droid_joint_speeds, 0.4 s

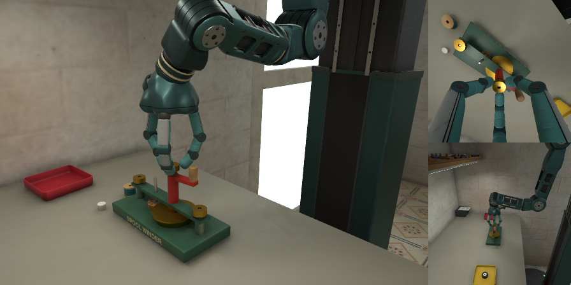R joints -13 2 100 -39 -93 -104, 408 3 135, 0 0 -100, -36 93 0, 26, tips 0 -22 153, 18 10 152, -18 11 152. Torso joints 834. Base. Camera 628 484 340, -51 -80 -31, -84 54 0

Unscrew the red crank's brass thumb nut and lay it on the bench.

[0.04, 0.24, -0.31, 0.02, -0.66, 0.91, 0.95, 0.000, 0.007, -0.005, -0.007, -0.004, -0.006, 0.009, -0.003, -0.006, 0.000, 0.000, 0.000, 0.000]
